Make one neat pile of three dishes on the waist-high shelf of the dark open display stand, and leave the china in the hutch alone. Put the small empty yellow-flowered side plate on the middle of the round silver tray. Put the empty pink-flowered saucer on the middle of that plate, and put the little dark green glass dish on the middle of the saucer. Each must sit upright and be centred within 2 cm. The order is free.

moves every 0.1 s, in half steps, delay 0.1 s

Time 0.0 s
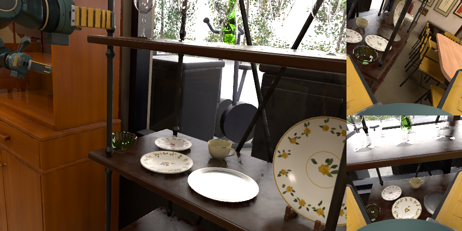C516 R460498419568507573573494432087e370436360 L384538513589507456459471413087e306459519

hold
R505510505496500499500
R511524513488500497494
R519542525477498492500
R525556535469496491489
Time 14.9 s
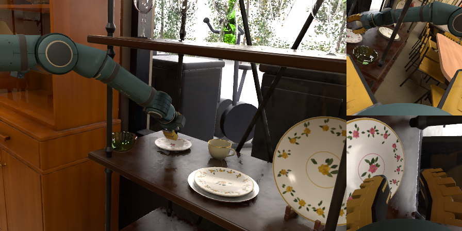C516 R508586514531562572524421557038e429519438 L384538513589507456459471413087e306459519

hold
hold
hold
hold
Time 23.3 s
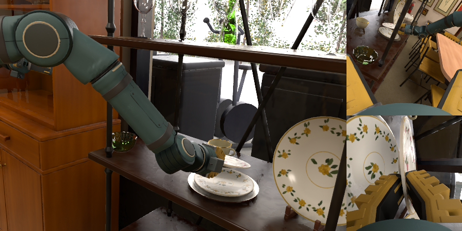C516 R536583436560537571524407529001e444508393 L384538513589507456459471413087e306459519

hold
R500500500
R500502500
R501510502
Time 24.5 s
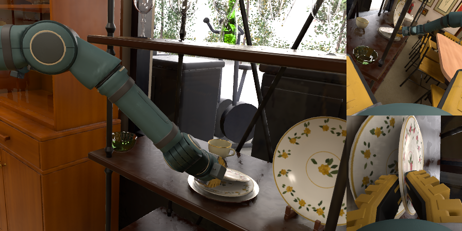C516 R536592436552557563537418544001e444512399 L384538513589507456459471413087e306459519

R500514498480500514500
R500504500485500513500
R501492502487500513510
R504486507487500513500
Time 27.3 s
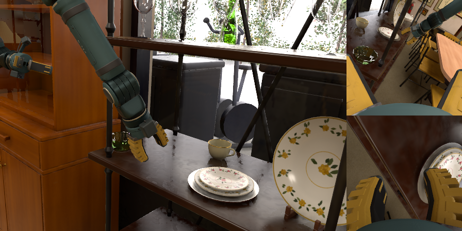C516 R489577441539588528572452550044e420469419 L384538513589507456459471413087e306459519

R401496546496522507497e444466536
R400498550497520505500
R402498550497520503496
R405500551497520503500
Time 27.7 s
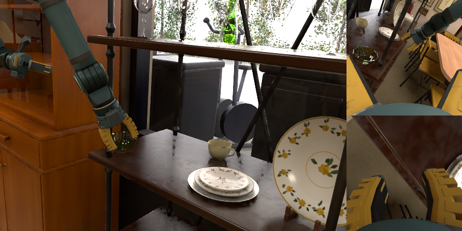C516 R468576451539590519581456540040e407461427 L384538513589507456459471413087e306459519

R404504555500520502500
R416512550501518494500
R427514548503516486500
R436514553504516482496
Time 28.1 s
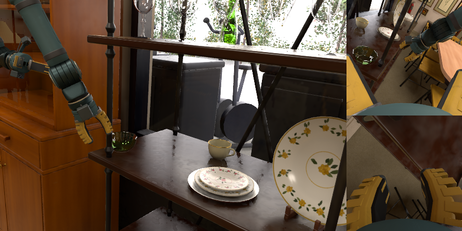C516 R449577462544589514585454528040e385462446 L384538513589507456459471413087e306459519

R439516564506518485500
R448518578502520490500
R470516598500520498500
R500514605500520500496
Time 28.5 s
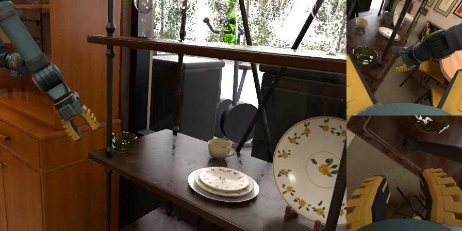C516 R436581477553584509583446515038e361472460 L384538513589507456459471413087e306459519

R527512603500520498500e560524506
R538510589501518496497e554538513
R537508567501514494500
R529506540501508494500
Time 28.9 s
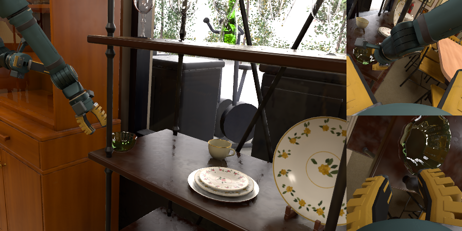C516 R442583498555583501583445502034e373476461 L384538513589507456459471413087e306459519

R516502518
hold
hold
R506510499
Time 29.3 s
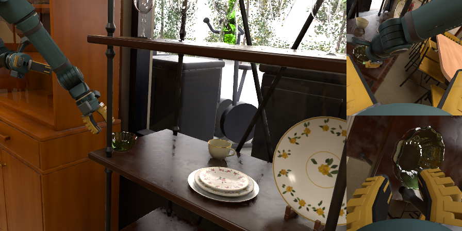C516 R445584501557582500582443500034e376480463 L384538513589507456459471413087e306459519

R513524499500500502500
R517536498499500506500
R519540498501500506497
R516536500501500504500
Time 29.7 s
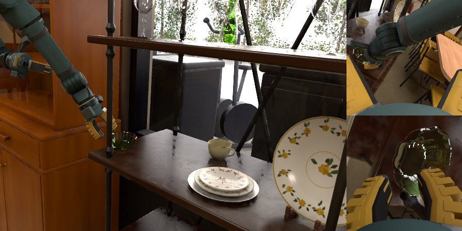C516 R448589501555584499584445500034e380484463 L384538513589507456459471413087e306459519

R512530501501500504496e529520499
R506520501e523514497
R504514499
hold
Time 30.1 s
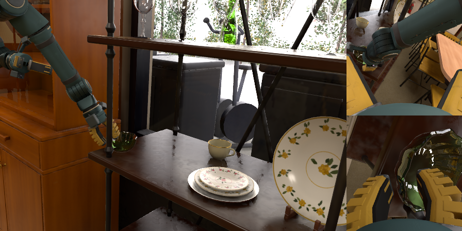C516 R450595501553585500585447500032e386488463 L384538513589507456459471413087e306459519

hold
R500500500500500500468
hold
hold
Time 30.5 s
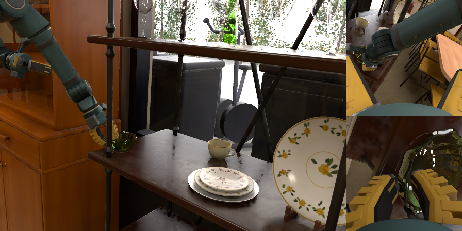C516 R450596501553585500585447500008e386489463 L384538513589507456459471413087e306459519

R500498500
R500496502
R495486505
R489472510
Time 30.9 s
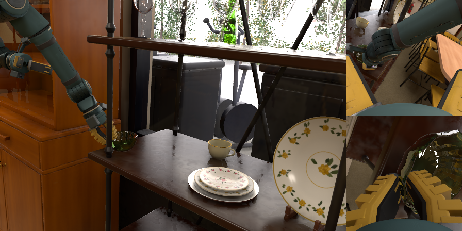C516 R450595501553585500585447500004e386489463 L384538513589507456459471413087e306459519

R478458515
R463450516
R437452507
R416460492499498498500
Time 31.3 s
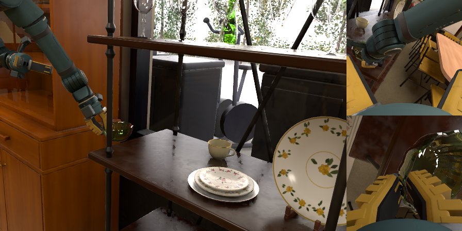C516 R444586504553585500585447500004e384482461 L384538513589507456459471413087e306459519

R409474466499496498500e415454496
R420488440500496500500e413460494
R437496419500496500500e417468493
R455498405500496500500e419478493
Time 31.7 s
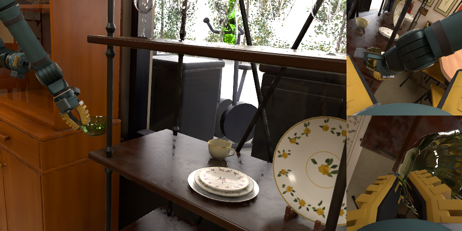C516 R425582495553585502585447503004e367472460 L384538513589507456459471413087e306459519

R482500403500494500500e431492498
R508500407498494500500
R541500413498494500500
R566500421498494500500
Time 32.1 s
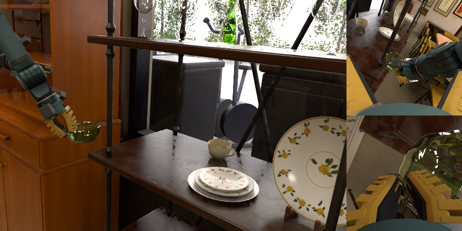C516 R424582475552585504585447507004e352470459 L384538513589507456459471413087e306459519

R577498428500494500500e530532520
R581498429500494498500e543534519
R584500432500494498500e555534517
R587500439500494498500
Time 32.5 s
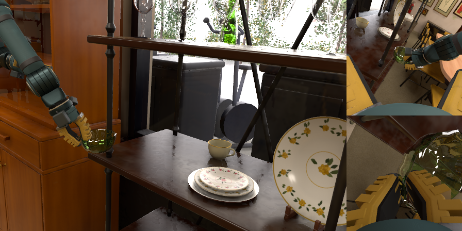C516 R441582458552585507584447511004e358477464 L384538513589507456459471413087e306459519

R591500446499494498500
R594500453499494498500
R597500457500494498500
R602500463500494500500
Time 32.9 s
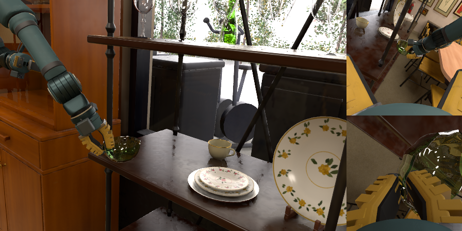C516 R461582447552585509584447515004e375483464 L384538513589507456459471413087e306459519

R604500469500494500500
R606500476500494498500
R607502483500496498500e585524463
R604502488500496498500e577528463
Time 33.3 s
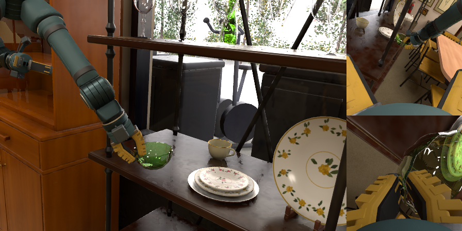C516 R487583440551585511583448519004e401487455 L384538513589507456459471413087e306459519

R605500492500494498500e573534462
R610500498500494498500e570544463
R610502504500494498500e566556466
R607502509e559564467
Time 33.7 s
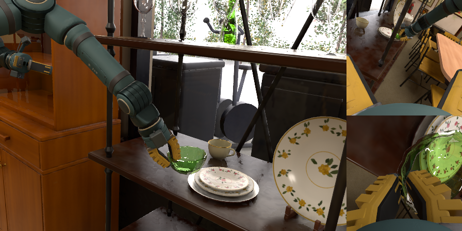C516 R508584439551585513582448523004e413493448 L384538513589507456459471413087e306459519

R602502512502496499500e555574466
R593502514502496499500e553574461
R569502514
R546500513501498496500
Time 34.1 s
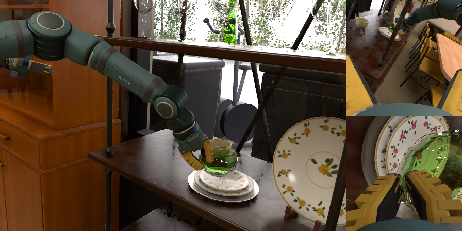C516 R529585440550586514582448525004e425509441 L384538513589507456459471413087e306459519

R522498509
hold
hold
hold
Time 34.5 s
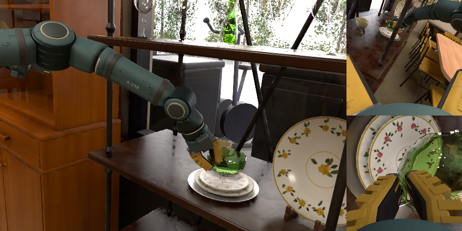C516 R533585441551585515581447525004e429514437 L384538513589507456459471413087e306459519

hold
R500498502
R500496502
hold
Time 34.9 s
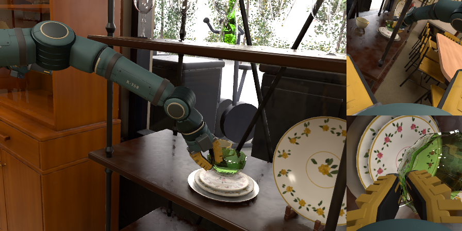C516 R533585442551585515581447525004e429514437 L384538513589507456459471413087e306459519

R500498502
hold
hold
R500508500500500500500
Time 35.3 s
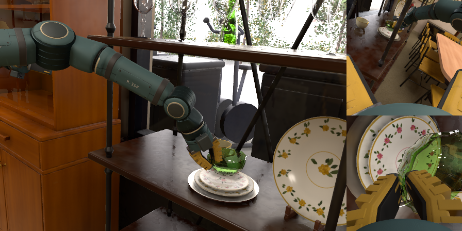C516 R533585442551585515581447525004e429514437 L384538513589507456459471413087e306459519

R500518500500500502500
R500526500
R500526498
R500516500500500500500
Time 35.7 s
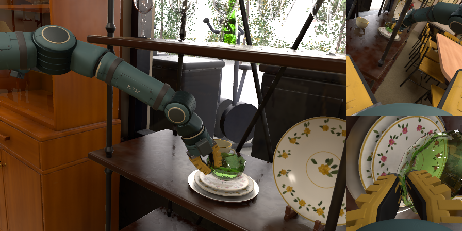C516 R533589442550586515582448525004e430516436 L384538513589507456459471413087e306459519

R500508502500500502514
R498504500
hold
hold
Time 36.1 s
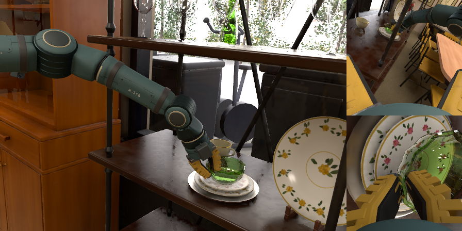C516 R533591442549586515582449525004e430518436 L384538513589507456459471413087e306459519

hold
hold
hold
hold
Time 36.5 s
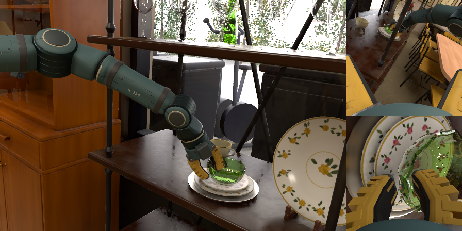C516 R533591442549586515582449525022e430518436 L384538513589507456459471413087e306459519

hold
hold
hold
R500502498
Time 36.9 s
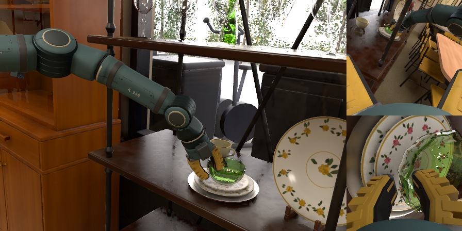C516 R533591442549586515582449525022e430518436 L384538513589507456459471413087e306459519

hold
R500500500
hold
R500498500500500500503
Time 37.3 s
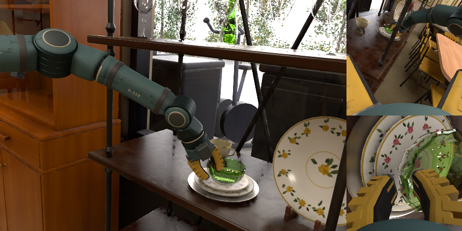C516 R533591442549586515582449525022e430518436 L384538513589507456459471413087e306459519

R498486500500500498500
R494472499500500498513
R486458497502500499500
R478452491503500497512e479448520
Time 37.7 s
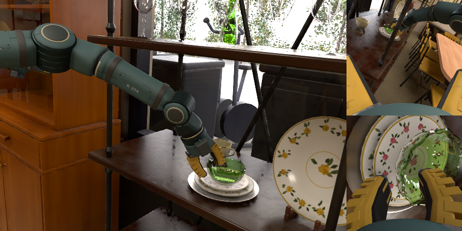C516 R532587441550585515582448525036e429515436 L384538513589507456459471413087e306459519

R467452482501500494500
R456454471501500494515
R440460459501500496500
R428464448501500496514e465412500
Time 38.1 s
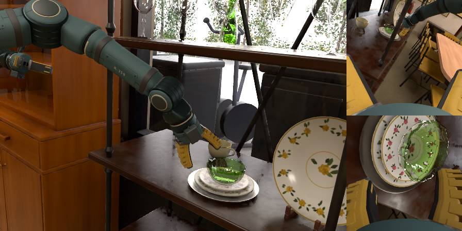C516 R524577437553583517579444524066e424501440 L384538513589507456459471413087e306459519

R421470442501500494500e464418495
R425478445501500494508e466432494
R436486452501500496500e474452496
R457492465
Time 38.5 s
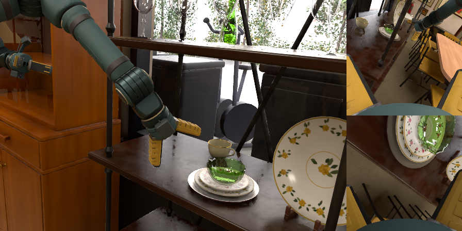C516 R507571425557580518577440524087e416483439 L384538513589507456459471413087e306459519

R478496480
R494498492500500500500
R500500500
hold
